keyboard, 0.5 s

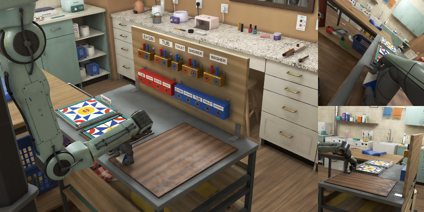R -188 882 1265, -2 100 2, -61 -3 79, 29, tips 22 23 129, 22 90 131, 8 53 90, -13 49 79. Base. Camera 893, -2 45 89, 100 4 0

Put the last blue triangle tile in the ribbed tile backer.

> d1 f1 x6 thumb 0 4 0 index 0 -5 0
